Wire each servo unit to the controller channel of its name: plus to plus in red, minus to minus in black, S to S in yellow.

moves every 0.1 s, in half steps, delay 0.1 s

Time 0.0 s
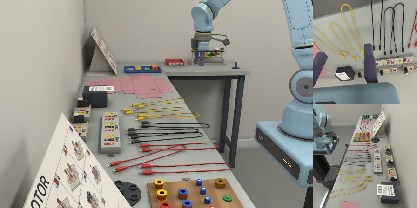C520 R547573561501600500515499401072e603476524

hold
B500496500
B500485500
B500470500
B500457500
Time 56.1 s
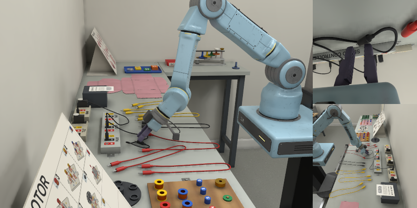C520 R489629505437577491514501401018e543513528

R516454483489544494500
R511454482491546497500
R508476489496538499500
R506490489500534498500
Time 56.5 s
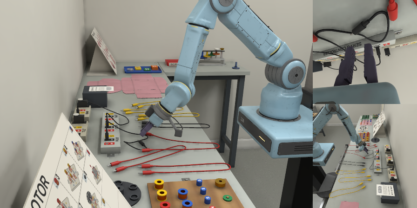C520 R492622503438579502490495401018e551507518

R508490489500534498500
R509492491500534498500
R510496488502534498500
R513504482502532498500e516514457
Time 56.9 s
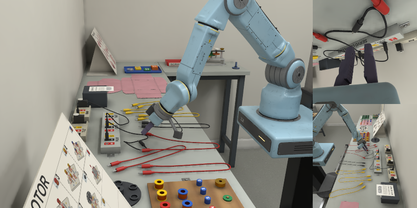C520 R493620501442579518465495406018e559507504

R515512479502532498500e496516484
R516516483503532495500e482518499
R514512486503522495500e484514500
Re492506501
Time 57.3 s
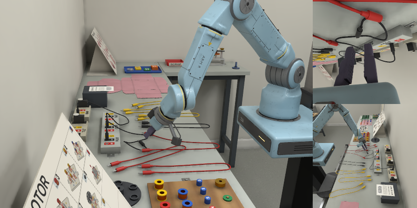C520 R497622497449580532444498417018e559510499

R502502500
hold
hold
R488508512500518502500
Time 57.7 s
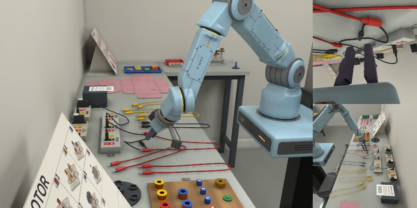C520 R498622496452580535441499420018e558511499

R470518527502542502500
R462526532502550500500
R470526529502544500500
R481528519502528502500
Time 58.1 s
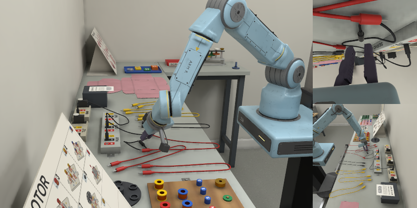C520 R492626501461579547423500436018e553517499

R491530507500512500500
R498520502500504500500
R498508500
hold
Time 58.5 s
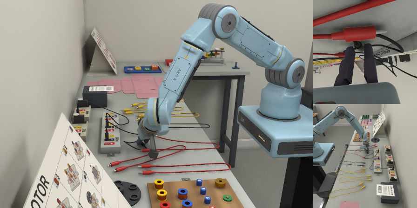C520 R490631504468579552415500447018e548524498

R500500500
hold
hold
R502500498500500500482
hold
